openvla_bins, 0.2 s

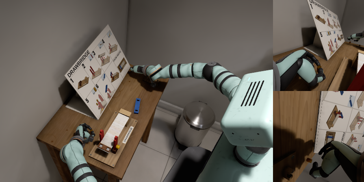R 12 -130 1401, 4 -16 99, -99 -17 1, 17, tips 14 18 90, 14 60 92, 5 36 62. L -210 187 1120, 55 9 83, 59 66 -46, 3, tips 15 -27 90, 16 -48 92, 5 -37 54. Base. Camera 1842, 8 -63 -78

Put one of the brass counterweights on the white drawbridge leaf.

128 128 128 128 128 128 54 128 128 128 128 128 128 128 128 128 129 127 120 128 128 128 0 128 128 128 128 128 128 128 128 128 128 128 128
